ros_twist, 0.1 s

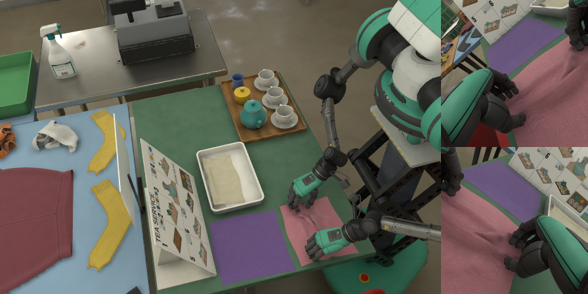R 375 61 16, 8 11 -99, 99 9 9, 24, tips 15 28 124, 21 66 125, 4 67 125, -13 62 122, -28 64 109. L 378 230 18, 10 -10 -99, -98 15 -11, 38, tips 15 -22 124, 21 -75 125, 4 -75 125, -12 -75 121, -28 -77 110. Base. Camera 759 861 1282, -10 -67 -73, -97 22 -7

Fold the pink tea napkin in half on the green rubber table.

right_twist: {linear: {x: 0.005, y: -0.004, z: 0.030}, angular: {x: 0.00, y: 0.00, z: 0.00}}
right_gripper: {position: 0.024}
right_thumb: {thumb_x: 0.000, thumb_y: 0.000, thumb_z: 0.000}
right_index: {index_x: 0.000, index_y: 0.000, index_z: 0.000}
right_middle: {middle_x: 0.000, middle_y: 0.000, middle_z: 0.000}
right_ring: {ring_x: 0.000, ring_y: 0.000, ring_z: 0.000}
right_little: {little_x: 0.000, little_y: 0.000, little_z: 0.000}
left_twist: {linear: {x: -0.006, y: -0.001, z: 0.016}, angular: {x: 0.00, y: 0.00, z: 0.00}}
left_gripper: {position: 0.039}
left_thumb: {thumb_x: 0.000, thumb_y: 0.012, thumb_z: 0.000}
left_index: {index_x: 0.000, index_y: 0.000, index_z: 0.000}
left_middle: {middle_x: 0.000, middle_y: 0.000, middle_z: 0.000}
left_ring: {ring_x: 0.000, ring_y: 0.000, ring_z: 0.000}
left_little: {little_x: 0.000, little_y: 0.000, little_z: 0.000}
cmd_vel: {linear: {x: 0.000, y: 0.000}, angular: {z: 0.00}}
